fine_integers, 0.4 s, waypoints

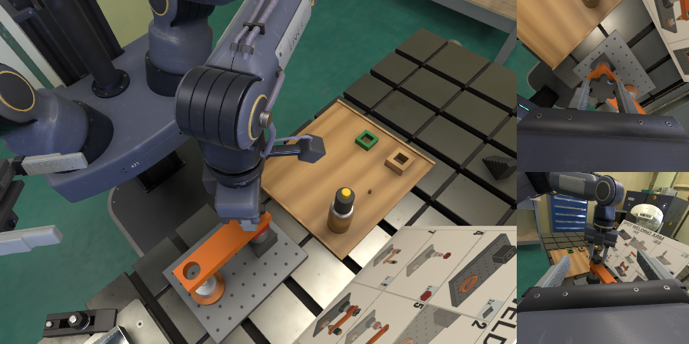R 373 -176 285, 55 83 -7, 81 -52 27, 110. L 487 -1 157, 0 1 -100, 71 -71 -1, 41. Camera 691 -108 625, -44 29 -85, 67 74 -10
37271,-17575,28539,-16256,-11741,-17517,11000,48663,-130,15701,-28977,-11978,-5,4115

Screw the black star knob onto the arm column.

37261,-17575,28547,-16249,-11754,-17528,11000,48693,-88,15634,-31383,1555,-50,3142
